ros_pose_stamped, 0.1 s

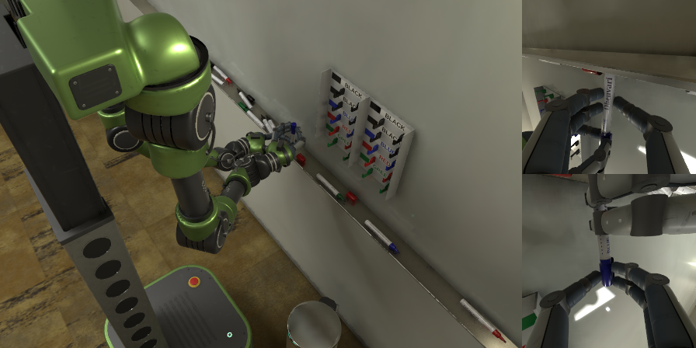R 567 62 126, 82 57 1, -57 82 0, 13, tips 0 -19 145, 12 12 146, -12 11 146. L 571 71 49, 81 -58 -2, 58 81 2, 11, tips 0 14 145, 12 -15 146, -12 -14 145. Base. Camera -129 -796 1153, 37 55 -75, 82 -57 -2
right_pose: {position: {x: 0.5668, y: 0.0615, z: 0.1262}, orientation: {x: -0.210, y: 0.672, z: 0.214, w: 0.677}}
right_gripper: {position: 0.0131}
right_thumb: {thumb_x: 0.0000, thumb_y: -0.0187, thumb_z: 0.1446}
right_index: {index_x: 0.0115, index_y: 0.0116, index_z: 0.1463}
right_middle: {middle_x: -0.0115, middle_y: 0.0112, middle_z: 0.1460}
left_pose: {position: {x: 0.5709, y: 0.0712, z: 0.0489}, orientation: {x: 0.224, y: 0.679, z: -0.206, w: 0.669}}
left_gripper: {position: 0.0109}
left_thumb: {thumb_x: 0.0000, thumb_y: 0.0136, thumb_z: 0.1452}
left_index: {index_x: 0.0115, index_y: -0.0146, index_z: 0.1457}
left_middle: {middle_x: -0.0115, middle_y: -0.0142, middle_z: 0.1452}
base: {forward: 0.0000, left: 0.0000, turn_left: 0.000}

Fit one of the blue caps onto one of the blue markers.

right_pose: {position: {x: 0.5668, y: 0.0609, z: 0.1256}, orientation: {x: -0.210, y: 0.672, z: 0.214, w: 0.677}}
right_gripper: {position: 0.0000}
right_thumb: {thumb_x: 0.0000, thumb_y: -0.0158, thumb_z: 0.1436}
right_index: {index_x: 0.0115, index_y: 0.0086, index_z: 0.1452}
right_middle: {middle_x: -0.0115, middle_y: 0.0082, middle_z: 0.1451}
left_pose: {position: {x: 0.5705, y: 0.0714, z: 0.0472}, orientation: {x: 0.224, y: 0.680, z: -0.206, w: 0.667}}
left_gripper: {position: 0.0000}
left_thumb: {thumb_x: 0.0000, thumb_y: 0.0026, thumb_z: 0.1412}
left_index: {index_x: 0.0115, index_y: -0.0046, index_z: 0.1417}
left_middle: {middle_x: -0.0115, middle_y: -0.0052, middle_z: 0.1422}
base: {forward: 0.0001, left: 0.0000, turn_left: 0.000}
